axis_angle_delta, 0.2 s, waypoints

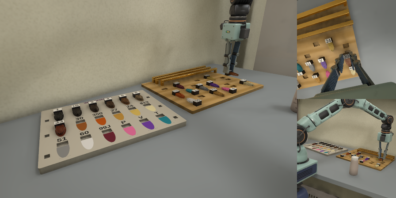R 562 -364 66, 4 0 -100, -12 -99 0, 23. Base. Camera 156 405 275, 73 -56 -40, -62 -78 -4

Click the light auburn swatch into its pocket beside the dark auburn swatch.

position: -0.3 2.8 1.4; rotation: 0.15 0.97 0.18 0.1; gripper: 0.0
